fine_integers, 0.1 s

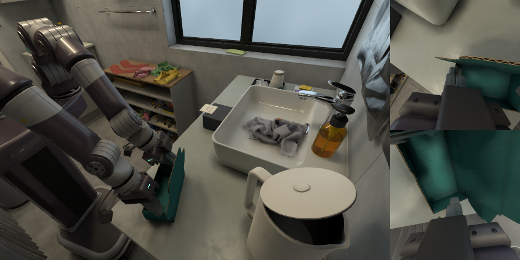R 603 -100 61, 40 3 -91, 91 11 40, 0. L 588 61 73, 38 24 -89, 17 -97 -19, 6. Base. Camera 816 -294 559, -28 71 -64, 95 31 -7
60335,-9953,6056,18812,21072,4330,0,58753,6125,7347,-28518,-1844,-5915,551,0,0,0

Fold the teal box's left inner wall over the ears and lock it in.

60185,-9922,5082,18893,21151,4243,0,58915,5944,7066,-28550,-1870,-5960,45,-4,-4,0
